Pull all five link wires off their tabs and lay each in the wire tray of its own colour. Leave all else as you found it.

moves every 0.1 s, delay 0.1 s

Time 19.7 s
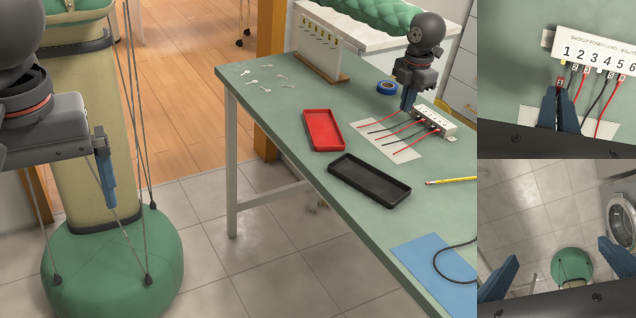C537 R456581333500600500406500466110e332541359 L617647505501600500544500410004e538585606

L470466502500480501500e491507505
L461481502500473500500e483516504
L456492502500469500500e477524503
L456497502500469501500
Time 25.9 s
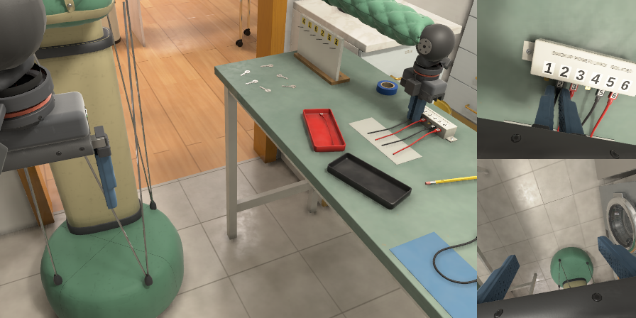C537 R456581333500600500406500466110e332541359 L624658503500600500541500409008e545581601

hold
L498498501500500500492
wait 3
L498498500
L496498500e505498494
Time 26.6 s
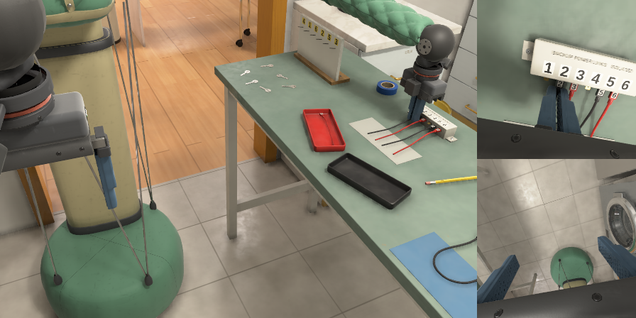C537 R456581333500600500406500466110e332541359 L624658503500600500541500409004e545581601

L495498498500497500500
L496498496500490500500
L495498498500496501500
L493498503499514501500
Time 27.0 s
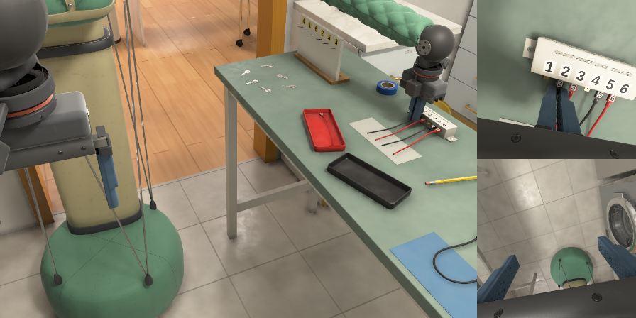C537 R456581333500600500406500466110e332541359 L624658502501600501547500412004e545581600

L493498503499513501500
R498498501 L495498498500491501500
L495498496500488501500
L493498501500509501500
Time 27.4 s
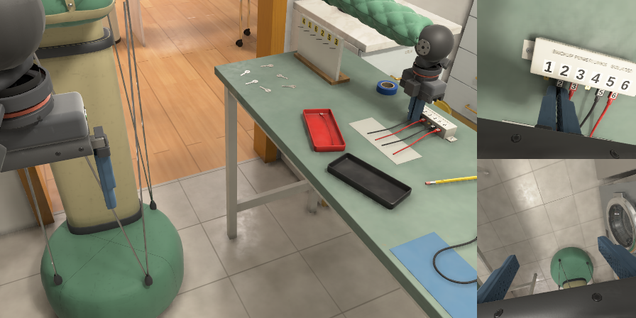C537 R456581333500600500406500466110e332541359 L624658502501600501546500411004e545581601

R498499501 L492498502499512501500
L494498497500490501500e503505491
L494498496500488502500e504505489
R498498500 L492498501500511502500
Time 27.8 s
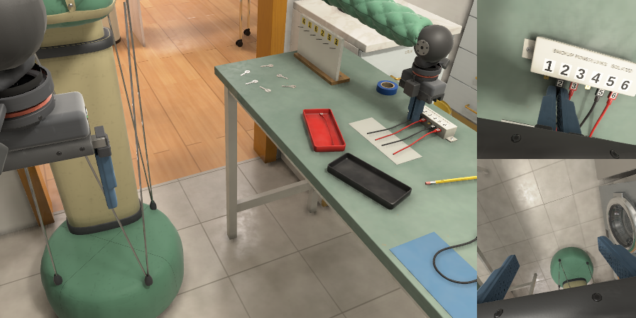C537 R456581333500600500406500466110e332541359 L624658502501600501546500411004e545581601

L492498502499513502500
R498498501 L494498497499490502500
L494498496500486502500
R499499501 L492498501500510501500
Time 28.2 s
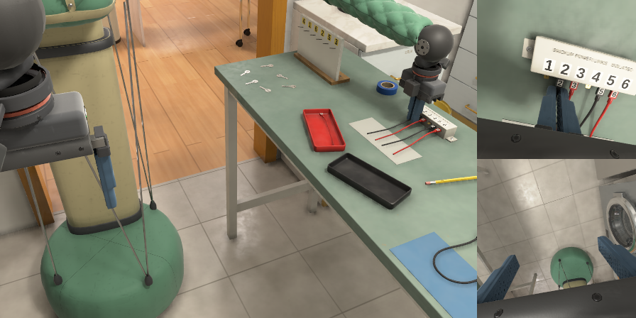C537 R456581333500600500406500466110e332541359 L623658502501600501547500412004e545581600

L492498502499514501500
L494498497499489502500
L494498496500486502500
L492498501500511502500e507494496
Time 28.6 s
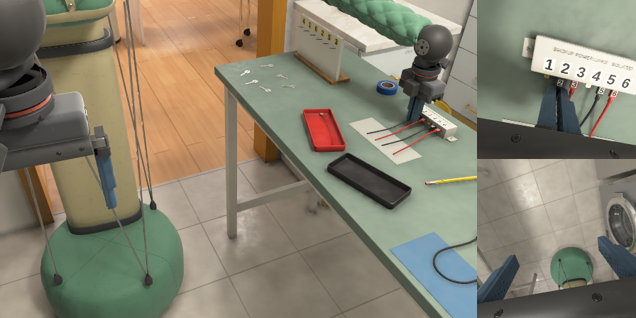C537 R456581333500600500406500466110e332541359 L623658502501600501547500412004e545582600

L492498502499514501500e507492498
L494498497499488501500
L495498495500480502500
L493498498500498502500
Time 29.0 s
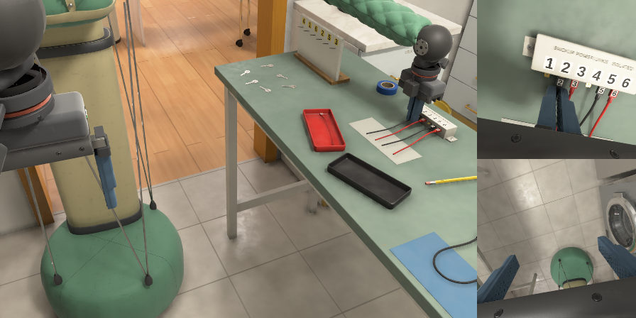C537 R456581333500600500406500466110e332541359 L623657502501600501550500413004e545581600

L492499500499510502500
L492499500499508501500
L492498499
hold
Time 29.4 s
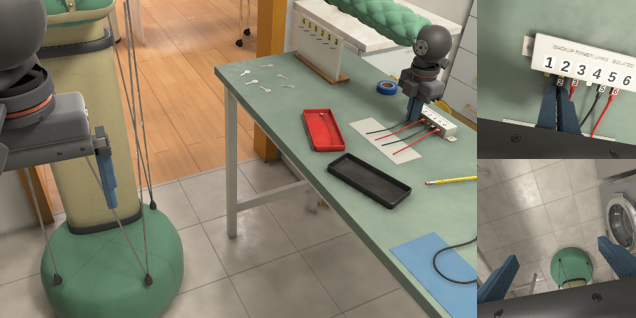C537 R456581333500600500406500466110e332541359 L622658502501600501541500409004e545580601

hold
hold
L500499501
R500498502
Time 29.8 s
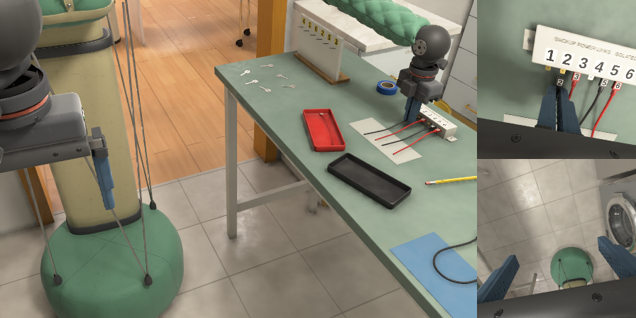C537 R456581333500600500406500466110e332541359 L621657501500600500541500409004e545581601

R499498501
L499498502
hold
hold
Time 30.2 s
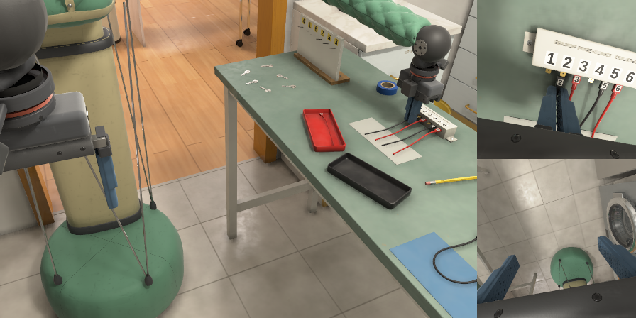C537 R456581333500600500406500466110e332541359 L621658502500600500541500409004e545581601

hold
hold
L496497499
L493493498
L494483499
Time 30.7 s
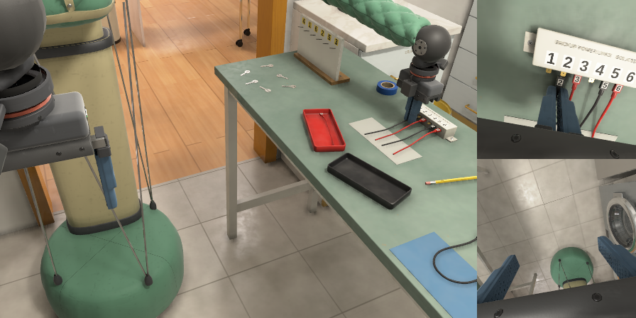C537 R456581333500600500406500466110e332541359 L621657501500600500541500409004e545581602

L496471499
L495461494500503500500e512485496
L492458486500508501500
L487466473500515501500
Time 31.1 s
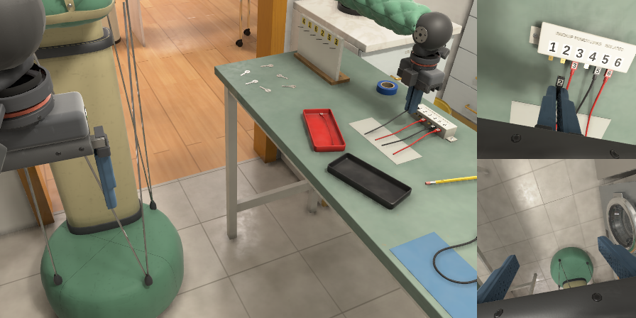C537 R456581333500600500406500466110e332541359 L619645499501600500538500408004e547575603

L481479461500520500500
L478490455500522500500
L477495453500524500500
L477497454499524500500
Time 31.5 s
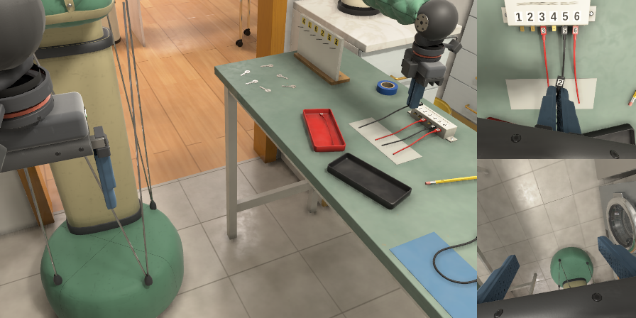C537 R456581332500600500406500466110e332541359 L611638482500600501510501400004e556569594

L478497455499524500500
L479498458499523501500e524483462
L480498461499520500500e520487463
L481497463499519500500e508513464
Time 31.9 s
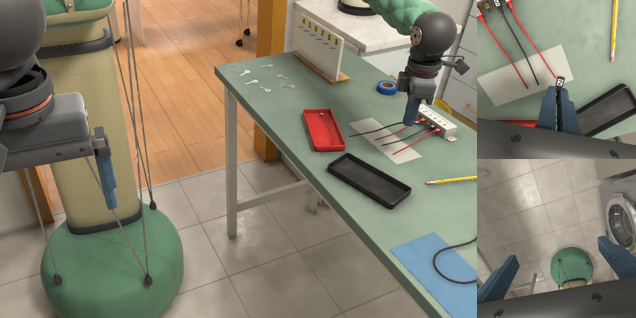C537 R456581333500600500406500466110e332541359 L603638463500600501475501403004e565562581

L481498462499520500500e497539462
L480499460500521500500e495541458
R499498501 L478498456500523500500
L479498456499523500500
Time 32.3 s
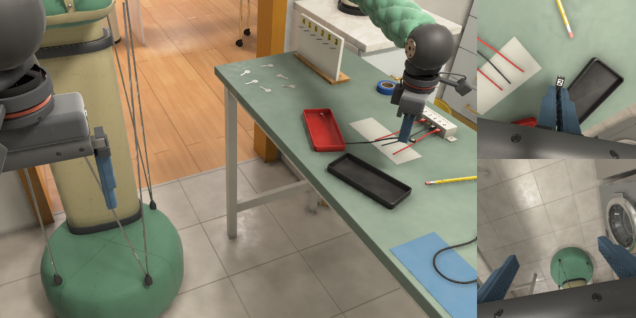C537 R456581333500600500406500466110e332541359 L595638446500600501447501415004e565574566

L483501466499517500500
L488502479500511500500
L493500491
L498498499
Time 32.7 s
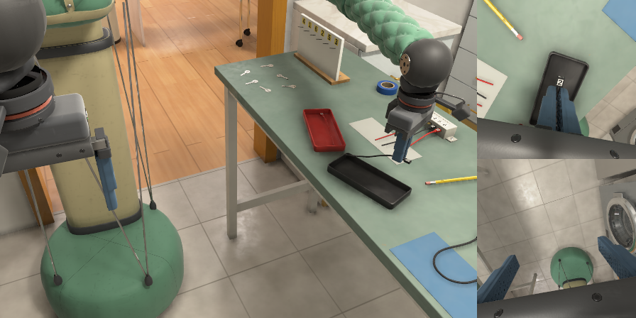C537 R456581332500600500406500466110e332541359 L590639433500600500430500428004e564578558

L500498502499500500500
hold
L499498501
hold
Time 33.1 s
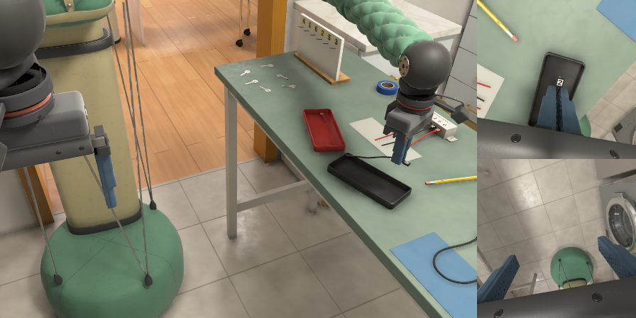C537 R456581333500600500406500466110e332541359 L589639432500600500429500429004e564579557

hold
L498498501
hold
hold
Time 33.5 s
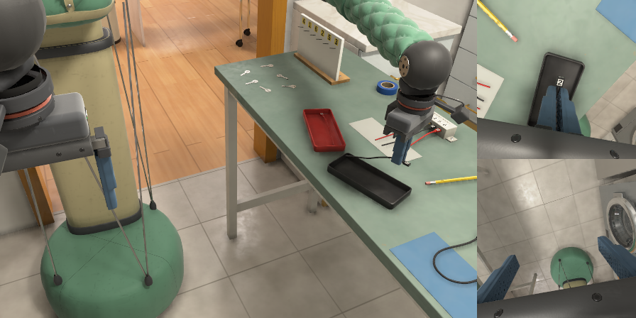C537 R456581333500600500406500466110e332541359 L589639432500600500429500429004e564579557

R498498501
hold
L501501500
L504506499
L503516499
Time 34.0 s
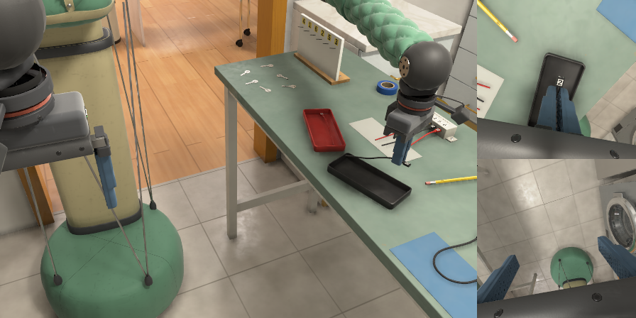C537 R456581333500600500406500466110e332541359 L590640432500600500429500429004e564580556

L501527500
L499534501
L499535502
L498528501500500499500
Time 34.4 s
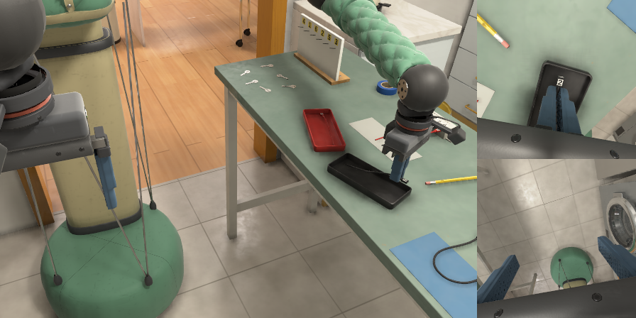C537 R456581333500600500406500466110e332541359 L591654432499600500429500429004e561585555

L498518501500500499510
L499508501500500499505
L499502501
hold
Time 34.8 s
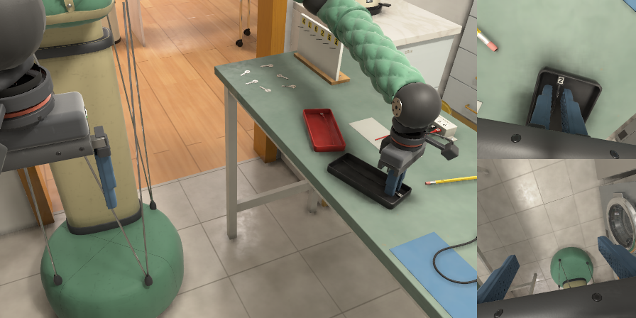C537 R456581333500600500406500466110e332541359 L591660432500600500429500429014e560588554

hold
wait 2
L499485502
L501473504500499500500
L507467516500492500500
